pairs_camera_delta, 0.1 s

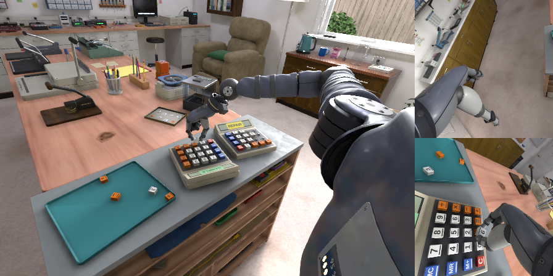R -42 -1 835, -6 83 55, -100 -9 2, 7, tips 15 31 124, 15 61 125, 6 45 63, -10 43 56, -22 41 51. L -271 202 102, -6 83 55, 98 15 -13, 96, tips 15 12 123, 21 -106 124, 4 -106 125, -13 -107 122, -28 -104 102. Base. Camera 534, 6 -83 -55

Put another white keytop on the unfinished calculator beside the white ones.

R: position x=+42 y=-12 z=+23 rotation rx=+0.3 ry=-4.6 rz=-3.0 grip=-7 thumb thumb_x=+1 thumb_y=+14 thumb_z=-4 index index_x=+2 index_y=-13 index_z=-4 middle middle_x=+0 middle_y=+0 middle_z=+0 ring ring_x=+0 ring_y=+0 ring_z=+0 little little_x=+1 little_y=-1 little_z=+0 | L: position x=+0 y=+0 z=+0 | base forward=+0 left=+0 turn_left=+0.0
